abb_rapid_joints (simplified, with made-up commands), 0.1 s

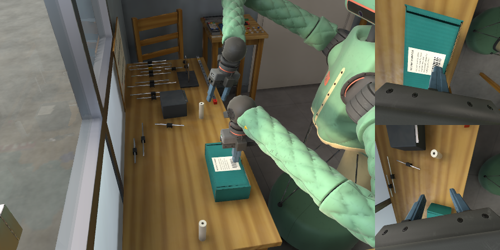R joints 115 14 -98 112 -84 77 -27, 614 180 951, 25 8 -97, -79 -56 -25, 59. L joints 114 84 -105 133 97 -94 -24, 520 425 873, 0 0 -100, -96 -28 0, 0. Torso joints 462. Camera 549 1138 1601, 15 -76 -64, -98 -17 -2
T_ROB_R: MoveAbsJ [114.8,13.8,-98.0,111.9,-83.6,76.7,-27.1], v10, fine, tool0;
T_ROB_R: g_MoveTo 59.5;
T_ROB_L: MoveAbsJ [114.2,83.6,-105.3,133.4,97.3,-94.3,-23.9], v10, fine, tool0;
T_ROB_L: g_MoveTo 0.0;
Set_torso [462.4];

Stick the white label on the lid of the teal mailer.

T_ROB_R: MoveAbsJ [114.9,13.8,-97.9,112.0,-83.6,76.8,-27.0], v10, fine, tool0;
T_ROB_L: MoveAbsJ [115.9,88.4,-102.2,134.1,97.3,-97.2,-24.2], v300, fine, tool0;
T_ROB_L: g_MoveTo 37.3;
